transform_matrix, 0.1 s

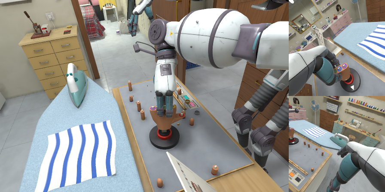R 662 -364 267, -6 25 -97, 97 24 0, 119, tips 21 -14 152, 30 130 154, 6 130 155. L 737 206 161, 0 0 -100, -21 -98 0, 21, tips 22 -35 153, 34 -77 154, 9 -77 154. Camera 872 660 573, -13 -79 -60, -97 22 -10
right matrix: -0.230 0.971 -0.064 0.662 0.938 0.238 0.252 -0.364 0.260 -0.002 -0.966 0.267; gripper: 0.119; thumb: 0.021 -0.014 0.152; index: 0.030 0.130 0.154; middle: 0.006 0.130 0.155
left matrix: 0.977 -0.212 -0.004 0.737 -0.212 -0.977 0.002 0.206 -0.004 -0.001 -1.000 0.161; gripper: 0.021; thumb: 0.022 -0.035 0.153; index: 0.034 -0.077 0.154; middle: 0.009 -0.077 0.154

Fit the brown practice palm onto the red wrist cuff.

right thumb: 0.021 -0.013 0.152
left matrix: 0.977 -0.212 0.011 0.737 -0.212 -0.977 -0.031 0.209 0.017 0.028 -0.999 0.160; gripper: 0.007; thumb: 0.025 -0.063 0.143; index: 0.031 -0.062 0.150; middle: 0.008 -0.064 0.148
